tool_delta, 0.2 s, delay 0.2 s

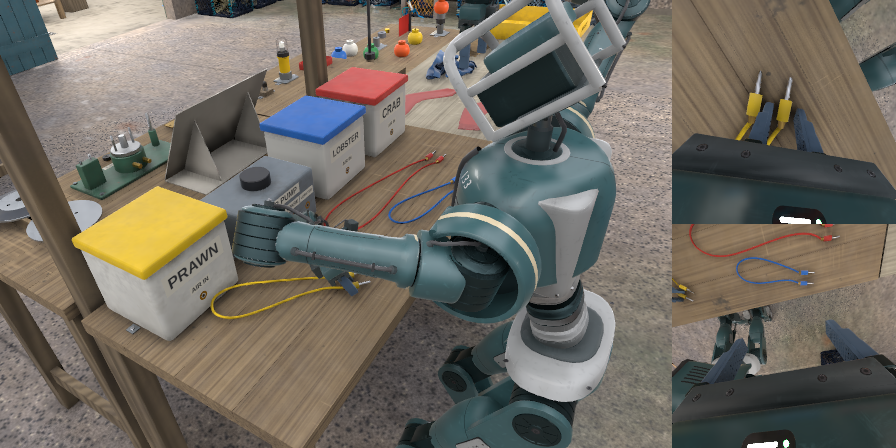R 303 392 1206, 0 100 0, 53 0 85, 110. L -23 801 867, 41 91 11, 26 0 -97, 30. Base. Camera 816, -4 58 81, 100 7 0

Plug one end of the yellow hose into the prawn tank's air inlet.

R500500500 L499501500500500500470 B500500500
